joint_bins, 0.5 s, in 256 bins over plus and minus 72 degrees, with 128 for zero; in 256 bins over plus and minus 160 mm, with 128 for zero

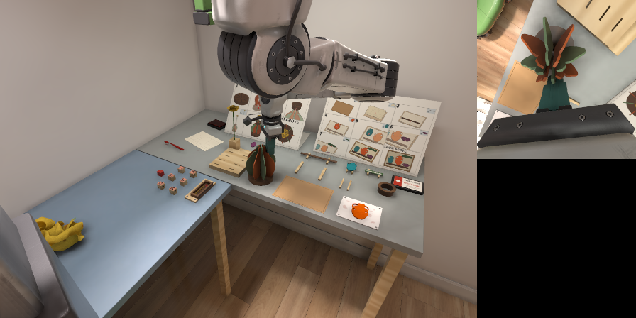R joints 15 74 -109 94 -108 73 -64, 683 254 925, 0 0 -100, 54 84 0, 2. Torso joints 568. Base. Camera 10 -271 1452, 58 60 -55, 71 -71 -4

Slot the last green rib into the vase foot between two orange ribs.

128 128 128 128 128 128 128 35 128 128 128 128
